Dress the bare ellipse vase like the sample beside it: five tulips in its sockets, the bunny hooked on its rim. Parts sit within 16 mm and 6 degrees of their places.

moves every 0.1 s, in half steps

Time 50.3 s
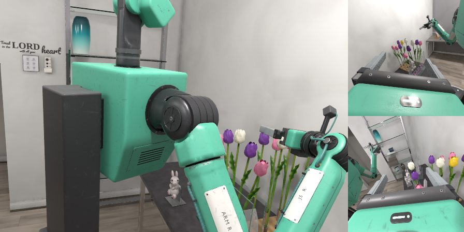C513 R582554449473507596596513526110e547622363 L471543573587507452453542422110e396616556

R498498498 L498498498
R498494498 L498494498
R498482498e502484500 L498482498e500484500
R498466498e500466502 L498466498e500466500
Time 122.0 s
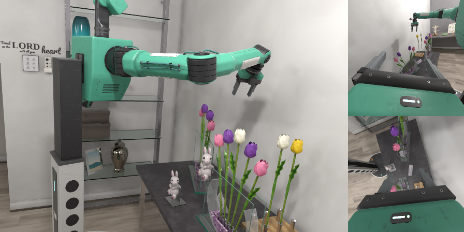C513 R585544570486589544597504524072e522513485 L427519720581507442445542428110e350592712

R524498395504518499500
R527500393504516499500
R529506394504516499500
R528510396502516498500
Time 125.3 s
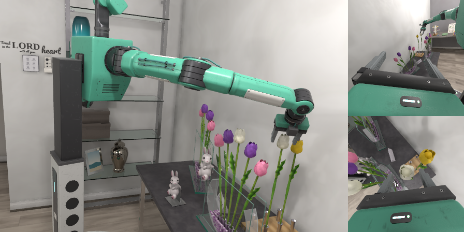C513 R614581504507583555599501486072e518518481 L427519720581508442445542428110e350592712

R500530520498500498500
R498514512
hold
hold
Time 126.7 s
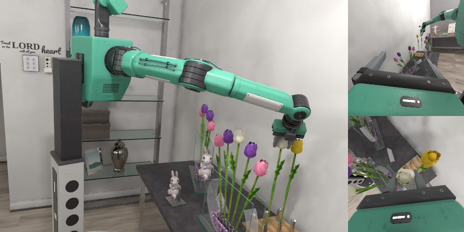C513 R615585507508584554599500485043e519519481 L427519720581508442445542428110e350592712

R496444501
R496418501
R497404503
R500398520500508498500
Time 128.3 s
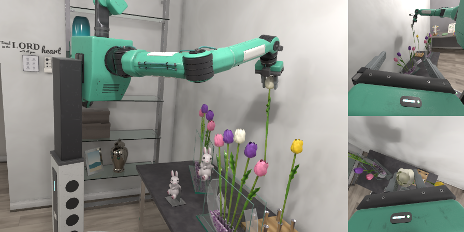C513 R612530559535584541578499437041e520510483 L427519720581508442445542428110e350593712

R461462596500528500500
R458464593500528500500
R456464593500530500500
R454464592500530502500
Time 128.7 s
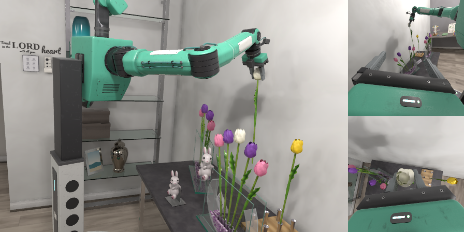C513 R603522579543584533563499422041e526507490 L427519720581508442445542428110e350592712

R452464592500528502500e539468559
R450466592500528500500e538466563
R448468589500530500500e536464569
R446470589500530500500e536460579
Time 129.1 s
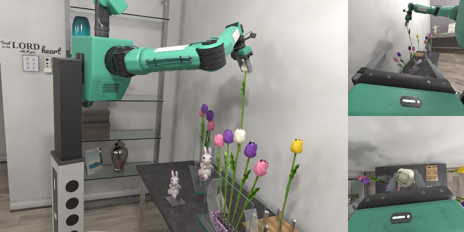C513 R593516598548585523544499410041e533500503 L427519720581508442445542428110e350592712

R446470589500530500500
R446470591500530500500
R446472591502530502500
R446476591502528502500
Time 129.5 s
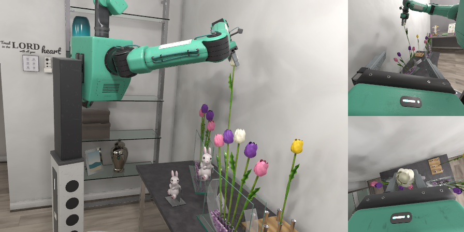C513 R581510617552585512524499403041e540492522 L427519720581507442445542428110e350592712

R444480590500528500500e516458610
R444484588500528500500
R442488590500528500500
R442500590500528500500e490450614
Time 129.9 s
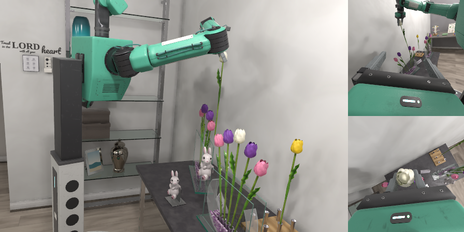C513 R569507637553585501503499400041e542484545 L427519721581507442445542428110e350592712

R442514588500528500500e476434605
R449534575500526500500e480460594
R459560557502526500500e493502582
R478588526502526500500e505530554
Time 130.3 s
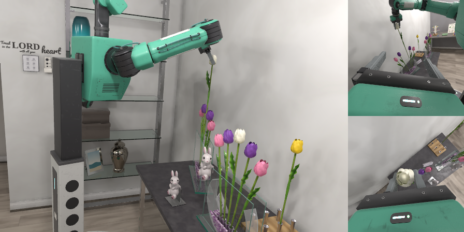C513 R558514653552585490483499401041e538476565 L426519721581507442445542428110e350592712

R494604499502524500500
R502610482500524502500
R502610480500524502500
R499608484500522500500
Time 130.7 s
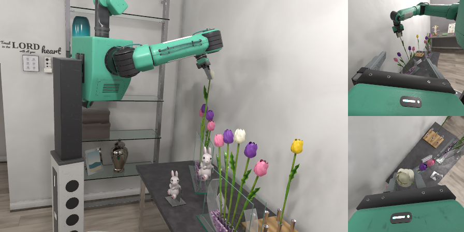C513 R558537652549585481465499406041e541486569 L427519720581508442445542428110e350592712

R497606487500520500500
R498600491500516500500
R499590496
R499578496502502500500e504534509
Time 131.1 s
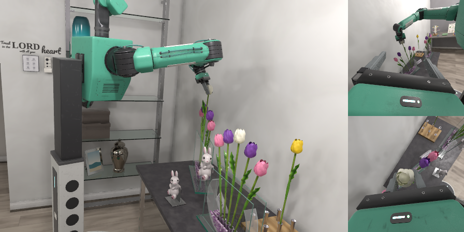C513 R558559651546585476455499411041e543497572 L427519721581507442445542428110e350592712

R499564494
R499546496
R498534498
R498518498500500500500
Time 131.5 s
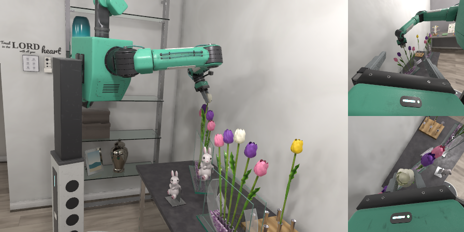C513 R558570651546585476455500411041e543502573 L427519721581507442445542428110e350593712

hold
hold
hold
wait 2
R502498492
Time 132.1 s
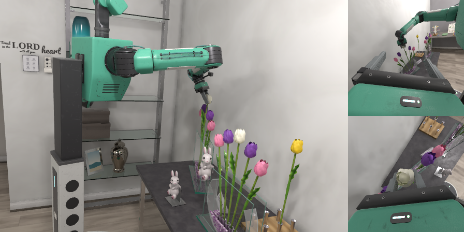C513 R558571651546585476455500411041e543502573 L427519721581507442445542428110e350593712

R502500490
hold
hold
hold
R498486498
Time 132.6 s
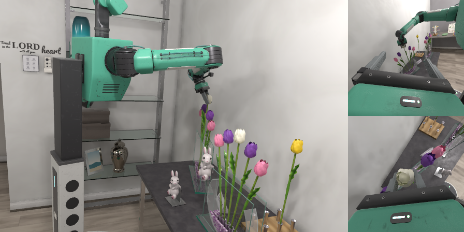C513 R558571650546585476455500411041e544502573 L427519721581507442445542428110e350593712

R498474498
R499468496
R499472496502500498500
R501480496507500495500
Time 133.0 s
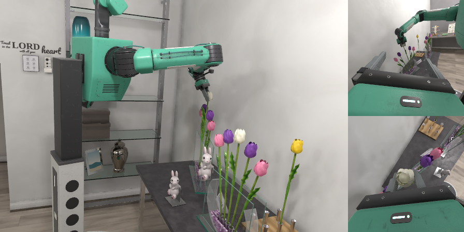C513 R558566650546585477455500411041e543500572 L427519721581507442445542428110e350593712

R501488496509502494500
R499492496508502493500
R498492498507500495500
hold
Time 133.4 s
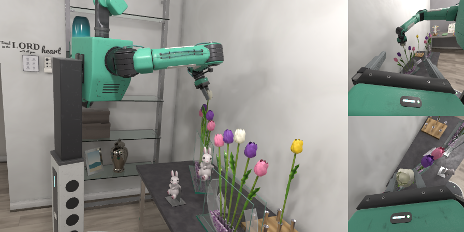C513 R558564650550585481454507411041e544499569 L427519721581507442445542428110e350593712

hold
hold
R499510496502500500500
R499524496
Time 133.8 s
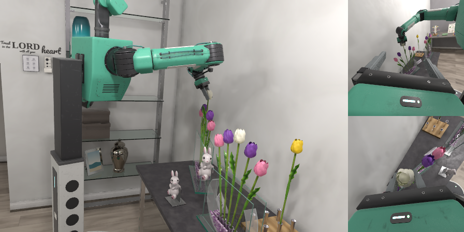C513 R558565651550585483454509411041e544500569 L427519721581507442445542428110e350593712

R499530494
R501526496
R500514498
R498504498
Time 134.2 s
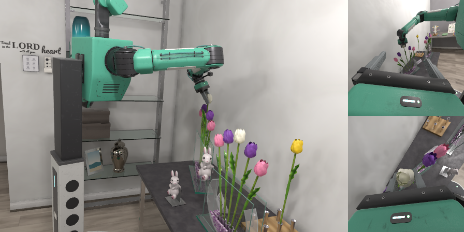C513 R559570650550585483454509411041e544502569 L427519721581507442445542428110e350593712

hold
hold
R495514495500500498500
R491530496501500496500
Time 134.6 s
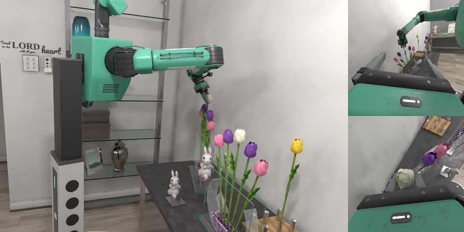C513 R558571650550585483454509411041e544503569 L427519721581507442445542428110e350593712

R488538498
R490536498501500496500
R490532498
R491524496
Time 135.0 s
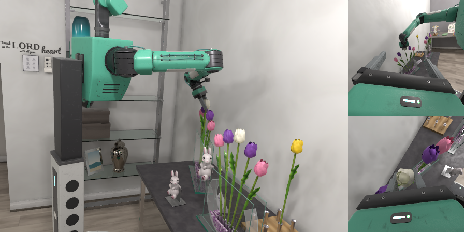C513 R556580650552584483455510412041e544507571 L427519721581507442445542428110e350593712

R495512497e498500508
Re499496506
hold
hold
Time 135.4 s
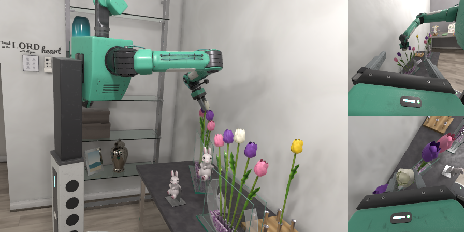C513 R556581651552584483455511411041e544507572 L427519721581507442445542428110e350592712

R499500496500500500531
hold
hold
hold
hold
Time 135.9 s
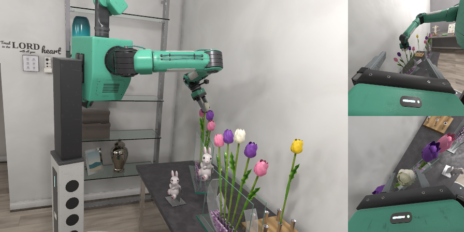C513 R556581650552584483455510411066e544507572 L427519721581507442445542428110e350592712

hold
hold
hold
R487476501
R472450508
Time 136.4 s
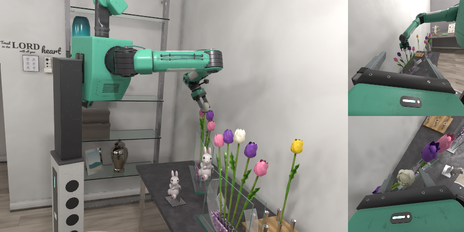C513 R555580651552584483455510411072e544507572 L427519721581507442445542428110e350592712

R456428513
R448418513
R450416514
R454426513
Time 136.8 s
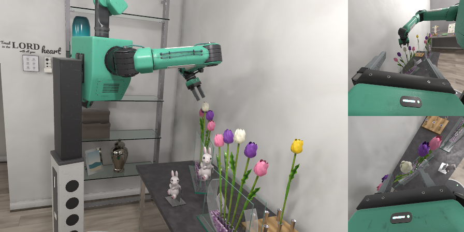C513 R545564654552583483455511411072e542499575 L427519721581507442445542428110e350592712

R463440511
R472454506
R484474501
R495490497
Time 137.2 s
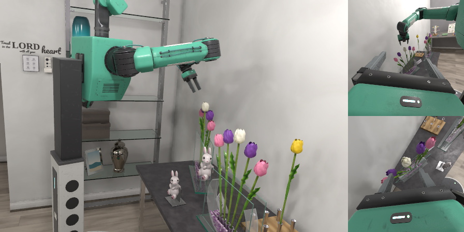C513 R539554656552584483455510411072e541494577 L427519721581507442445542428110e350592712

hold
hold
hold
B497505496
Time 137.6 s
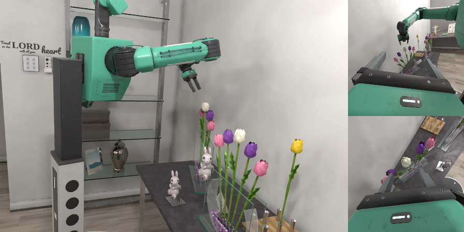C513 R539554656552584483455510411072e541494578 L427519721581507442445542428110e350592712

B493515488
B488526479
B483536471
B479545464
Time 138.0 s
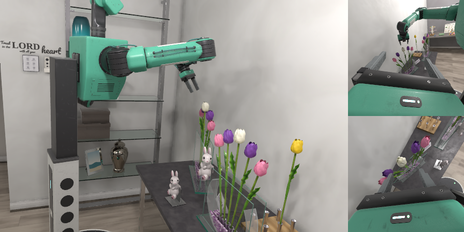C513 R534554652551584480450510414072e530494575 L426519723578508438441542431110e347593719

B477553459
B475558455
B473560452
B473561450
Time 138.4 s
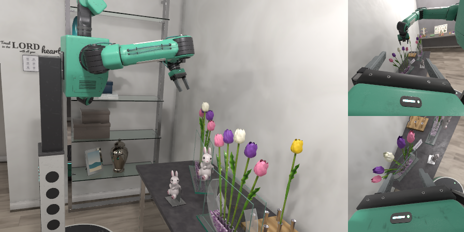C513 R517554648548584474439510421072e505494571 L419519733569507428432542439110e342592738

B474560452
B475557455
B477551459
B480544464
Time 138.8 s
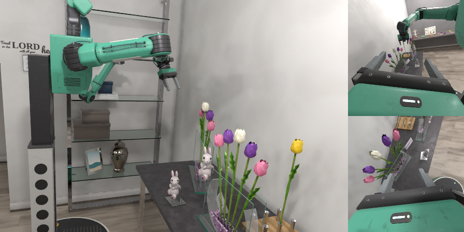C513 R501554646544583467429510430072e479494570 L415519743559507419425542449110e340592758

B483536471
B488526479
B493515488
hold
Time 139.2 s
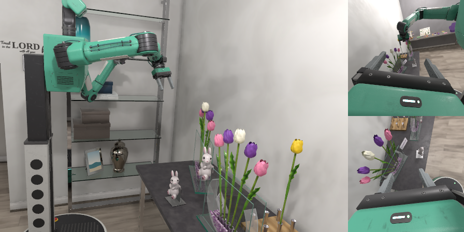C513 R493554645542583464425510435072e466494571 L414519748553507416422542454110e340592768

hold
hold
hold
hold
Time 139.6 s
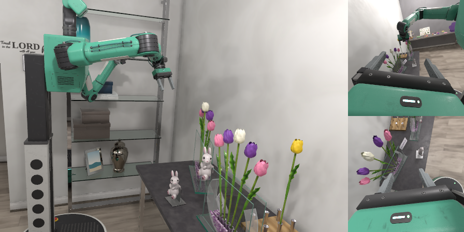C513 R494554644542584465425510435072e466494571 L415519746553508416421542454110e340592768

R494496501
R497502497 L497502497
R501510494e502514502 L499508494e504510501
R501520494e502524502 L500518492e503520503
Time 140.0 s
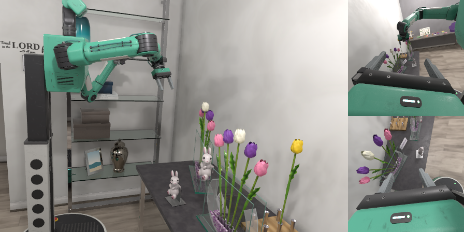C513 R494555645542583464425510435072e466495571 L414521747553507416422542454110e340593767

R499528496e500532502 L499526496e503530505
R497536497e502538502 L498534498e503536503
R496544499e502544502 L498542500e502542498
R498550498e502550502 L497552497e497546493
